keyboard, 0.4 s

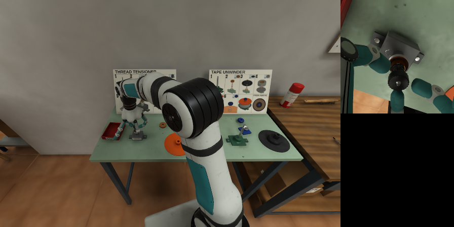R -192 561 516, 0 100 0, 89 0 -45, 36, tips 0 -26 133, 113 -37 129, 15 21 133, -15 21 133, -113 -37 129. Base. Head -17 41. Camera 645, 0 66 75, 100 0 0

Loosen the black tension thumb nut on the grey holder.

> x14 thumb 0 8 0 middle -3 -5 0 ring 3 -5 0
